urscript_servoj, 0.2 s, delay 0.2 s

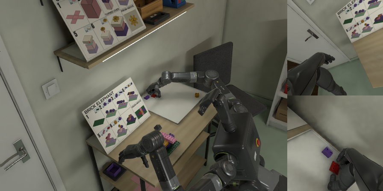R joints 130 49 -102 75 77 -63 40, 734 -351 782, 0 0 -100, 98 -17 0, 26, tips 16 18 106, 16 75 107, 6 43 74, -10 40 66, -22 39 59. L joints 147 69 -69 93 90 -108 24, 499 411 1016, 0 0 -100, -100 0 0, 96, tips 15 12 123, 21 -106 124, 4 -106 125, -13 -107 122, -28 -104 102. Torso joints 54. Base. Camera 78 1090 2001, 36 -71 -61, -91 -41 -7
servoj([2.2742, 0.8590, -1.7817, 1.3144, 1.3470, -1.1068, 0.6996]) # right
rq_move(185) # right
set_thumb([0.016, 0.018, 0.106]) # right
set_index([0.016, 0.075, 0.107]) # right
set_middle([0.006, 0.043, 0.074]) # right
set_ring([-0.010, 0.040, 0.066]) # right
set_little([-0.022, 0.039, 0.059]) # right
servoj([2.5718, 1.2079, -1.2083, 1.6256, 1.5657, -1.8801, 0.4124]) # left
rq_move(0) # left
set_thumb([0.015, 0.012, 0.123]) # left
set_index([0.021, -0.106, 0.124]) # left
set_middle([0.004, -0.106, 0.125]) # left
set_ring([-0.013, -0.107, 0.122]) # left
set_little([-0.028, -0.104, 0.102]) # left
set_torso([0.054])
set_base([0.000, 0.000, 0.0000])

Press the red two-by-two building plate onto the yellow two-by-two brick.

servoj([2.2726, 0.8591, -1.7824, 1.3138, 1.3474, -1.1065, 0.6988]) # right
rq_move(202) # right
set_thumb([0.016, 0.022, 0.106]) # right
set_index([0.016, 0.070, 0.107]) # right
set_middle([0.006, 0.043, 0.073]) # right
set_little([-0.021, 0.039, 0.059]) # right
